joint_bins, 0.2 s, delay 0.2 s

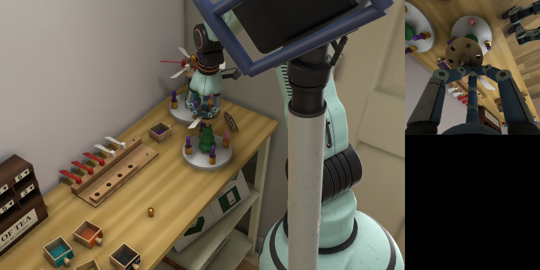R joints 25 14 116 8 39 -146, 390 -181 972, 8 -1 -100, -41 91 -4, 11, tips 0 -12 146, 10 8 145, -13 8 147. Torso joints 271. Base. Camera -197 725 1815, 41 -63 -65, -83 -55 1

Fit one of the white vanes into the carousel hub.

127 127 129 128 128 129 24 128 128 128 128 128 128 128 128 128 128 128 128 128
